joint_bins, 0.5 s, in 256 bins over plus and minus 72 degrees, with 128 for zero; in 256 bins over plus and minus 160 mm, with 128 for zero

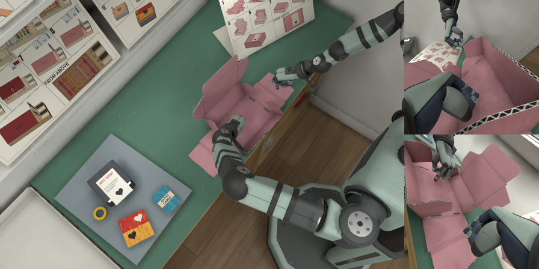R joints 109 54 37 114 5 19 -74, 507 -194 872, 13 13 -98, 87 46 18, 0, tips 17 37 67, 15 39 104, 5 36 63, -8 33 56. L joints 94 19 39 77 -7 -22 -92, 531 22 821, 3 -18 -98, -18 97 -18, 0, tips 18 -37 68, 14 -43 106, 5 -36 62, -8 -34 55. Torso joints 749. Base. Camera 238 537 2119, 28 -29 -92, -78 -62 -4

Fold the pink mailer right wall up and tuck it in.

120 135 127 120 128 146 138 0 128 128 128 128 128 128 128 128 128 128 128 128 124 125 129 118 127 123 129 0 128 128 128 128 128 128 128 128 128 128 128 128 129 128 128 128
